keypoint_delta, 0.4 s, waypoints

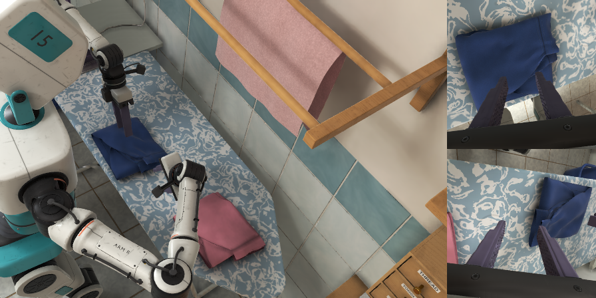R -9 1261 792, -29 85 44, -46 -53 71, 55. L -143 1256 972, 17 95 -26, 51 -31 -80, 48. Base. Camera 1361, 12 80 59, 99 -14 0

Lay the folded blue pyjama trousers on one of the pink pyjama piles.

R471520547496499506497495504 L463525554514478478522493464 B500500500
